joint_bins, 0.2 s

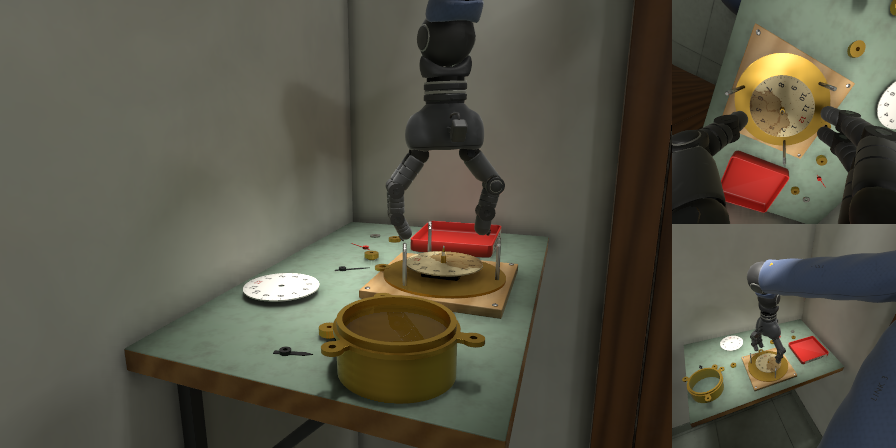R joints 127 20 -114 110 -68 29 108, 684 -13 98, 0 0 -100, 35 94 0, 96, tips 0 -60 177, 15 58 178, -15 58 178. Torso joints 449. Base. Camera 41 374 279, 92 -31 -23, -33 -94 -3

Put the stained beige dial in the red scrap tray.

123 131 128 132 132 120 130 160 128 128 128 128 128 128 128 128 128 128 128 128 128
